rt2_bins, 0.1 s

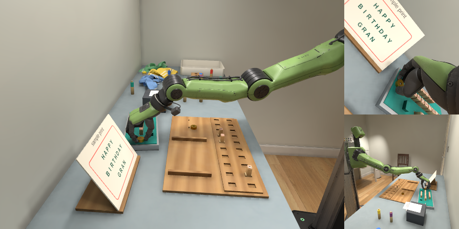R 697 -504 41, -5 -18 -98, 89 -45 4, 17, tips 15 28 124, 24 60 125, 6 61 125, -10 40 64. Base. Camera 1045 160 482, -53 -73 -42, -81 58 3

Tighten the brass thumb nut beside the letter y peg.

0 128 128 128 128 128 128 250 128 128 128 128 128 128 128 128 128 128 128 126 128 128 128
